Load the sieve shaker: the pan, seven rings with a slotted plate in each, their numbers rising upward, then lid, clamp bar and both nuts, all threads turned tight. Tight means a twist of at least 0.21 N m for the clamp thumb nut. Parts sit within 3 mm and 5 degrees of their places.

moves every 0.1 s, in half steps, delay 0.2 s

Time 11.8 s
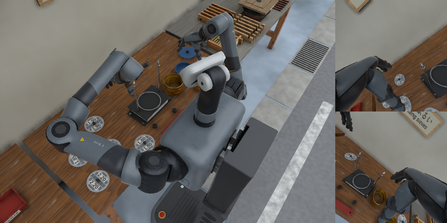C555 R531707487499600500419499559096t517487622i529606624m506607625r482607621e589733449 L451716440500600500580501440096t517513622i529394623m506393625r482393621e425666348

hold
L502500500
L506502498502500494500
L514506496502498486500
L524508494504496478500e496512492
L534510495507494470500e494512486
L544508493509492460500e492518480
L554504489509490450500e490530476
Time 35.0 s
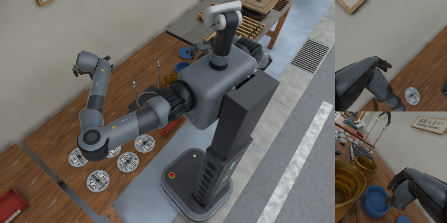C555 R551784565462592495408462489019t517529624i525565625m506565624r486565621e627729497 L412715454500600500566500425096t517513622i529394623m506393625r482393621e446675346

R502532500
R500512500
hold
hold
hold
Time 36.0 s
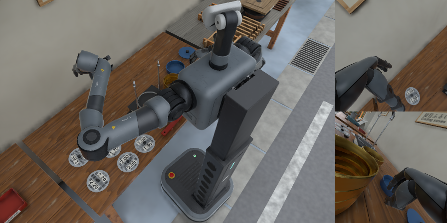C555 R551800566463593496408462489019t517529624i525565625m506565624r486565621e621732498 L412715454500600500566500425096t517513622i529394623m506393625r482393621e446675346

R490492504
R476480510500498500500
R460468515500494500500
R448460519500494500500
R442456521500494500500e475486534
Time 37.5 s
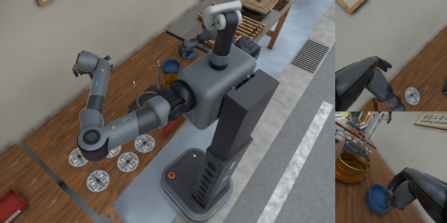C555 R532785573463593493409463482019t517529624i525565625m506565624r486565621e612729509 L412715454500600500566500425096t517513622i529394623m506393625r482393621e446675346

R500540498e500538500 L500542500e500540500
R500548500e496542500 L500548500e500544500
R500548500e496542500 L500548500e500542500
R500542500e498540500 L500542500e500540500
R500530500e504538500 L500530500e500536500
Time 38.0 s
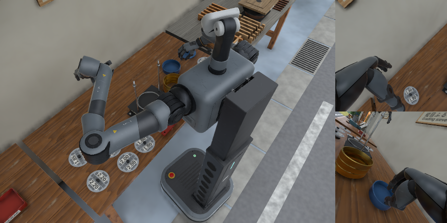C555 R532792573463593493409463482019t517529624i525565625m506565624r486565621e611736509 L412722454500600500566500425096t517513622i529394623m506393625r482393621e446683346

R500514500e506526500 L500514500e500524502
hold
hold
hold
hold
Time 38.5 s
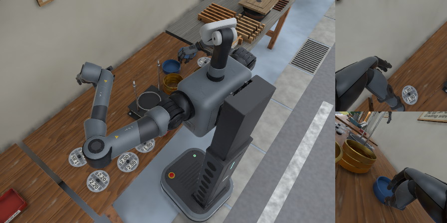C555 R531800573463593493409463482019t517529624i525565625m506565624r486565621e612744509 L411730454500600500566500425096t517513622i529394623m506393625r482393621e446690346

R488510500
R478518500
R474522501
R476522502
R486532500
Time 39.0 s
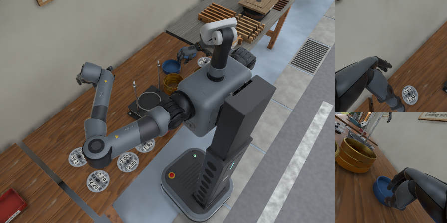C555 R529802573463593493409463482019t517529624i525565625m506565624r486565621e609744509 L412730454500600500566500425096t517513622i529394623m506393625r482393621e446690346

R496540498
R500528500
R500512500
hold
hold
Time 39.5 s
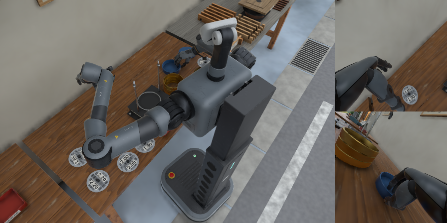C555 R526810573463593493409462482019t517529624i525565625m506565624r486565621e603746510 L411730454500600500566500425096t517513622i529394623m506393625r482393621e446690346

hold
R500504502t500506500i499494500m500496500r500495500
R500506502
R498504500t500506500i499493500m500496501r501494500
Rt500500499i499493499m500495500r501494500
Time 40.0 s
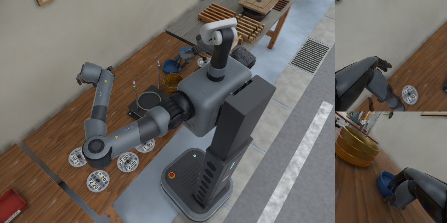C555 R526811573463593493409463482018t517529624i525564625m506565624r486564621e602746510 L411730454500600500566500425096t517513622i529394623m506393625r482393621e446690346

Rt500499500i499493500m500495500r501494500
Ri499494500m500494500r500499499
Rm500495500
Ri500498499m500495500
Rt500509498i499493498m500499499r500499500
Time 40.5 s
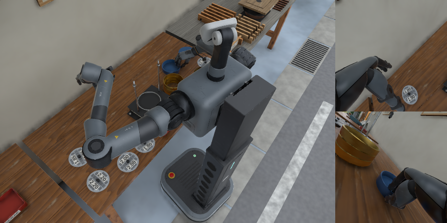C555 R525811573463593493409463482007t517532624i524554626m506556625r487557621e602746511 L411730454500600500566500425096t517513622i529394623m506393625r482393621e446690346

Rt502523492i499485494m500496497r500498499
Rt504535484i498478490m500493495r500496499
R500498500t505537481i498476487m500492495r500495498
R500492500i498476488m500492496
R500482500m500492496r501494498
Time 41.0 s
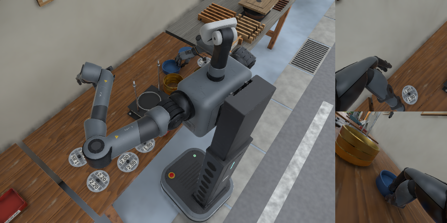C555 R526811573464593493409463482000t516535623i524552625m506552623r486559621e602746511 L411730454500600500566500425096t517513622i529394623m506393625r482393621e446690346

R500470500
R500462500
R500472500
hold
hold
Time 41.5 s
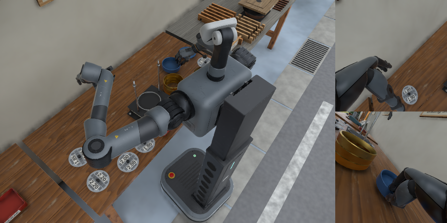C555 R526805573464593493409463482000t517536623i524552625m506552623r486558621e605745510 L411730454500600500566500425096t517513622i529394623m506393625r482393621e446690346

hold
R500494500 L502496500
R500480500e500480504 L502482498e500482500
R500464500t506535482r501493497e500460504 L500464498e500464500
R500452500e500454502 L500454498e500454500
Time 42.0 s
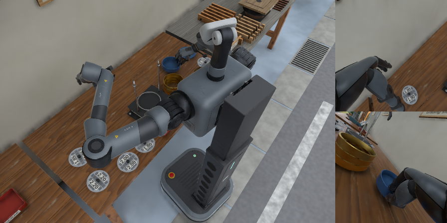C555 R526804573464593493409463482000t517536623i524552625m506552623r486558621e606745510 L412729454500600500566500425096t517513622i529394623m506393625r482393621e446690346

R502450498e502458500 L500452498e500456500
R500450498e502458500 L500452500e500458500
R500460498e498458500 L500462500e500458500
R500478500e494470502 L500478500e500470500
hold
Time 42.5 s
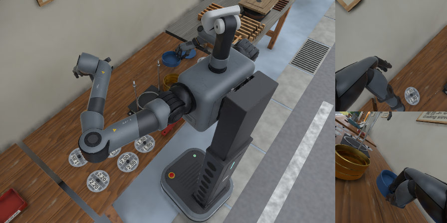C555 R525791573464593493409463482000t517536623i524552625m506552623r486557620e606733510 L411716454500600500566500425096t517513622i529394623m506393625r482393621e446679346

L500500500
hold
hold
hold
B496500500
B483500500
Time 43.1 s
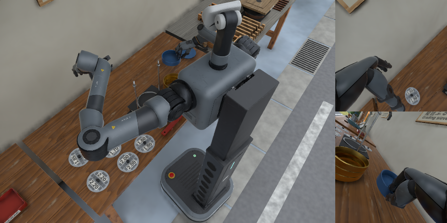C555 R525790573464593493409463482000t517536623i524552625m506552623r487557620e606730511 L411715454500600500566500425096t517513622i529394623m506393625r482393621e446675346

B469500500
B460500500
B461500499
B472500499
R496502504 B488500500
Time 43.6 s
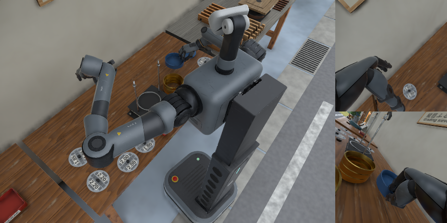C555 R531791567464593492409463482000t517536623i524552625m506552623r487557620e613730502 L417716448500600499566499425096t517513622i529394623m506393625r482393621e453675337

hold
hold
hold
hold
hold
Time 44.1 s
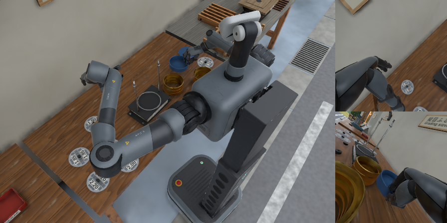C555 R538790559464593493409463482000t517536623i524552625m506552623r487557620e618730496 L424715440500600500566500425096t517513622i529394623m506393625r482393621e458675332

hold
hold
hold
hold
hold
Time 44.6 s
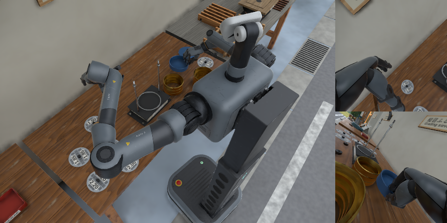C555 R538790559464593493409463482000t517536623i524552625m506552623r487557620e618730496 L424715440500600500566500425096t517513622i529394623m506393625r482393621e458675332

Re512484512
Re520470522
Re519464526
R500498502e516464524
R502494500e514466522
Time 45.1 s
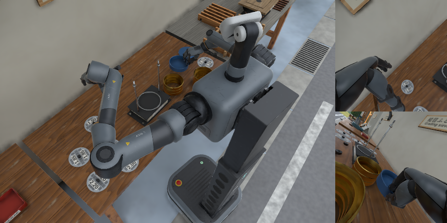C555 R538790559464593493409463482000t517536623i524552625m506551623r487557620e620726499 L424715440500600500566500425096t517513622i529394623m506393625r482393621e458675332

R504486486500502502500
R505474468502506502500
R507464440502510500500
R508454418500514500500
R504460400500514502500
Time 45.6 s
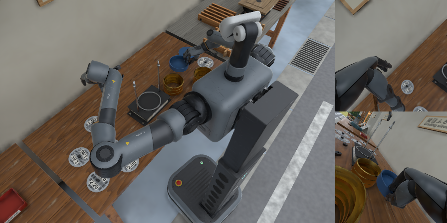C555 R538787556463593494408463484000t517536623i524552625m506551623r487557620e628719501 L424715440500600500566500425096t517513622i529394623m506393625r482393621e458675332

R500472392500512502500
R494488390500510502500e552444487
R490498392500508500500e532440503
R490504408500506500500e518456504
R489504426500504504500e516502482
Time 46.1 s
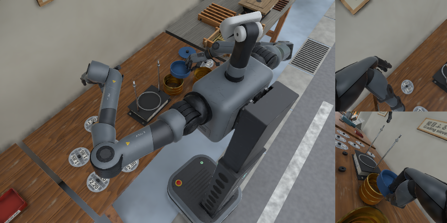C555 R539779530464593499407464496000t517536623i524552625m506551623r487557620e649706494 L424715440500600500566500425096t517513622i529394623m506393625r482393621e458675332

R489504434500504504500t506535483i498475488m500493497e521554446
R487508432500506502500e522582420
R482512418500508500500
R474516401500508500500
R462516399502510500500
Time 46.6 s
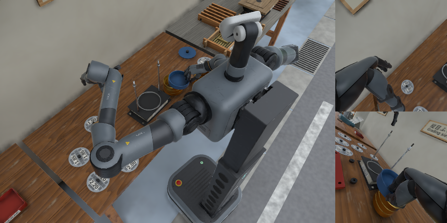C555 R536781508464593500407464501000t517535623i524550625m506551623r487556620e655711485 L424715440500600500566500425096t517513622i529394623m506393625r482393621e458675332

R450518403502514500500
R436516413502516500500
R421512424502518500500
R407506440502524500500
R399506456500528500500e382538392
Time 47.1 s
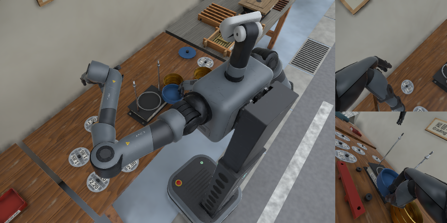C555 R525786483465594505407465512000t517534623i524550625m506550623r487556620e646737448 L424715440500600500566500425096t517513622i529394623m506393625r482393621e458675332

R394508480502532502500e383524430
R400510502502532502500e385516454
R424508511502526502500e409508468
R458504509502516502500t506537481i498478488m500495497e444500481
R484500506
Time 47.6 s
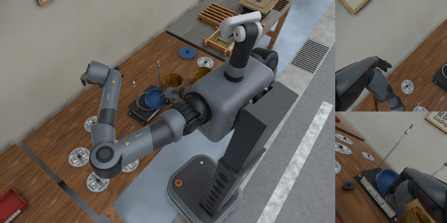C555 R498789476468594514413465536000t517535623i524550625m506550623r487556620e614747423 L424715439500600500566500425096t517513622i529394623m506393625r482393621e458675332

hold
hold
hold
hold
Re515508530
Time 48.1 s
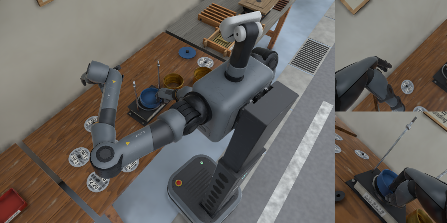C555 R492790477469594517416465542000t517536623i524551625m506551623r487556620e607747421 L424715440500600500566500425096t517513622i529394623m506393625r482393621e458675332

Re529516563
Rt505535482i498476488e533516577
Re528510581
R502498502e524504584
R500500504e516500582
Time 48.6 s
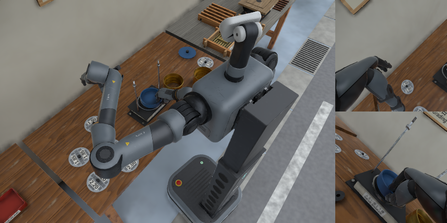C555 R492790477469594517416465542000t517536623i524551625m506551623r487556620e612750432 L424715440500600500566500425096t517513622i529394623m506393625r482393621e458675332

R492502506500504500500e499502554
R486504508500506500500e486504524
R488502504500504502500e488502508
hold
hold
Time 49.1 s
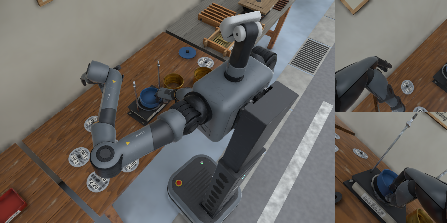C555 R491790478470594517417465544000t517536623i524551625m506551623r487556620e614751448 L424715440500600500566500425096t517513622i529394623m506393625r482393621e458675332

R502498502502500500500
hold
hold
hold
R496506498498500498500
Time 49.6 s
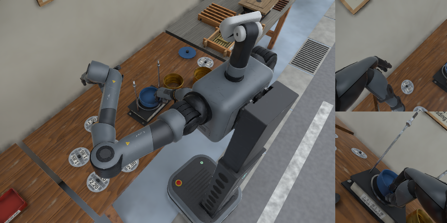C555 R490790478470594518418465545000t517536623i524551625m506551623r487556620e614751449 L424715440500600500566500425096t517513622i529394623m506393625r482393621e458675332

R494512500
R492516500498500496500e488502512
R492516500498500496500e488500520
R496516500498500498500e494498520
R500514500e498498514
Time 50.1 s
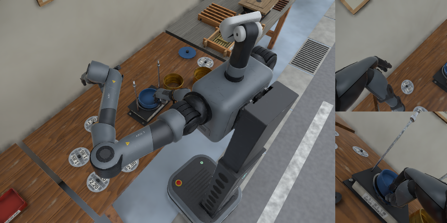C555 R489794478473595516417468545000t517536623i524551625m506551623r487556620e612751450 L424715440500600500566500425096t517513622i529394623m506393625r482393621e458675332

R502510500e500500508
R502506500
hold
hold
Rt502518494i499487495m500497499r500497499 L500520494500498500500t500495501i499505501m500506500r501506500
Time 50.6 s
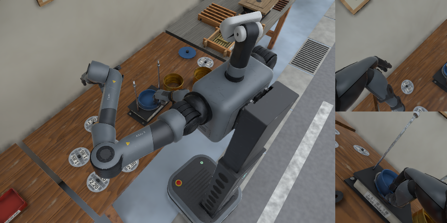C555 R488796478473595515417469545000t517536623i524552625m506551623r487556620e611751454 L424715439500600500566500425096t517513622i529394623m506393625r482393621e458675332

Rt500501500i500499500m500499500r500499500 L500544488500494500500t500489502i499511501m500511500r501511500
Rt500499500i500501500m500501500r500501500 L500570482500490500500i499511501m500512500r501512500
R502506500t500498499i500502500m500502499r500502500 L500590476500488500500t500488500i499512500m500512500r501512500
Rt500498499i500501499m500502499r500502500 L503600472500486500500t500489500i499512500m500512500r501512500
R504502500t500498500i500505501m500503500r500503500 L503600472500486500500t500490500i499512500m500512500r501512500
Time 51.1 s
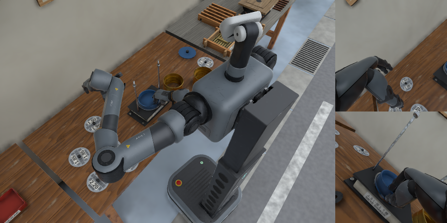C555 R488795478473595515417469545002t517534623i524554626m506552624r486557621e611751454 L424724437500600500569500428084t517504624i528404625m506403625r483403621e459679330

R504486500t500492501i501513499m500509501r499506499 L503600472500486500500t500488500i499512500m500512500r501512500
R506466500500502500500t500489501i502517497m500511501r499510500 L503602472500486500500t500488500i499512500m500512500r501512500
R524448502500506500500t500493501i501512497r499507500 L503602472500486500500t500489500i499512500m500512500r501512500
R546442505500508500500t500499500i500505499m500505501r500503501 L503602470502486500500t500491500i500505500m500511500r501510500e526556493
R570450511502512502500t500503500i500499501r500499500 L503600470502486500500t500491500i499505500m500505500r500505500e528556495
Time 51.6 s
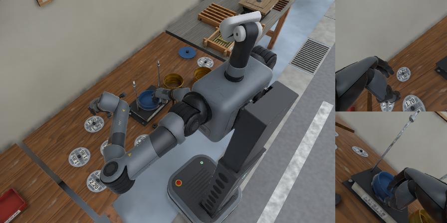C555 R489791478473595515417469546022t517526623i525565624m506562624r486566620e612751454 L424754429500600500579500438046t517485624i526424625m506422625r485423621e464692326

R586462522502518502500 L505600472500486500500t500497500i500503500m500504500r500503500e530560499
R589478536502524502500 L505600472500486502500t500496500e534562503
R587490550502526502500i500499500r500499500 L503602472500486502500t500497499i500503499e538562505
R583500558502526502500 L501602472500486500500t501488497i499507498m500504499e538560507
R581504562502526500500 L501598474500486500500t500499500i500501500m500500499e536556511
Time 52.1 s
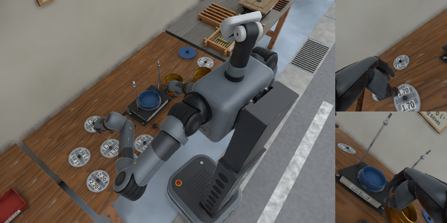C555 R508780483474594520425467557022t517527623i525567625m506565625r486567621e628747448 L425780421500600500586500448030t517477624i526431625m506431625r485431621e472708325

R581504564502528500500 L500580478500488500500m500499500e532546511
R581506564502528502500 L502558482500492500500i500496501e524532508
R583506562504526502500 L500532490500494502500e514518504
R585504556504524500500 L500514496i500499500
R589502550502522500500
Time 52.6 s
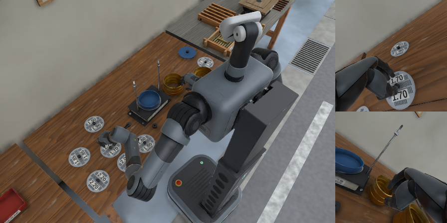C555 R533781502479594528444465575022t517527623i525566625m506565625r486566621e641741441 L425804414500600500591500459027t517475624i525432625m506431624r485431621e481722327

R591500546502520500500e540466477
R591496542502516500500e540462479
R589494536502514500500e539462475
R575496527502512500500e530468477
R556496519502508500500e520476482
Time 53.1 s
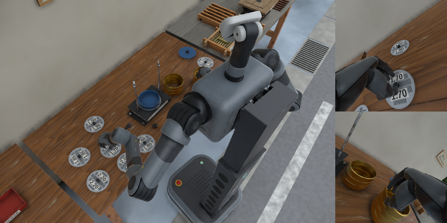C555 R558781515484593533459463583022t517527623i525566625m506565625r486566621e651732434 L425805414500600500591500460027t517475624i525431625m506431624r485431621e482723327

R532496511e510486490
R512500504500502500500e502496496
R502500502e498500498
Re498500500
hold
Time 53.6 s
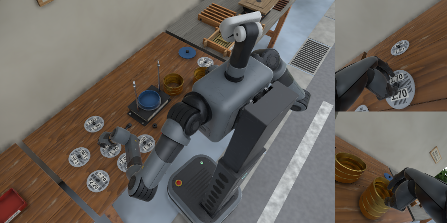C555 R569780518485593534463463585022t517527623i525566625m506565625r486566621e656726430 L425805414499600500591500460027t517475624i525431625m506431624r485431621e482723327

hold
R494518502
R488534502
R490536502
R498530500
R502528500
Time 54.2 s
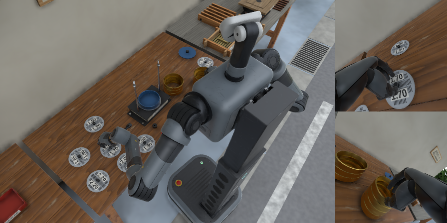C555 R567784519485593534463463585022t517527623i525566625m506565625r486566621e654729430 L425805414499600500591500460027t517475624i525431625m506431624r485431621e482723328

R500526500e490508496
R500518500e494506500
R500508498e498502500
hold
hold
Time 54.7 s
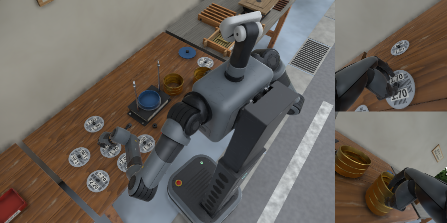C555 R567791519485593534463463585022t517527623i525566625m506565625r486566621e651731429 L425805414499600500591500460027t517475624i525431625m506431624r485431621e482723328

hold
R502502500t500505500i500495500m500495500r500496500
R502504502
R500504502m500495500r500496500
R500502500t500504500i500495500m500494500r500496500
Rt500504500i500495500m500495500r500496500
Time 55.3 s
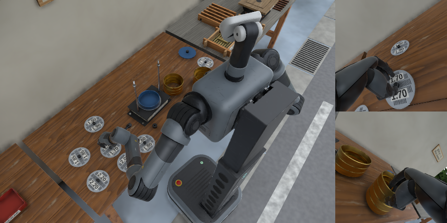C555 R567792519485593534463463585015t517530624i525563625m506562625r486563621e651731428 L425805414499600500591500460027t517475624i525431625m506431624r485431621e482723327

Rt500504500i500495500m500494500r500496500
Rt500504500i499495500m500494500r500498500
Rt500504500i499494500r500501500
Rt500505499i500496499m500498499r500499500
Rt502519492i499489495m500495496r500497499
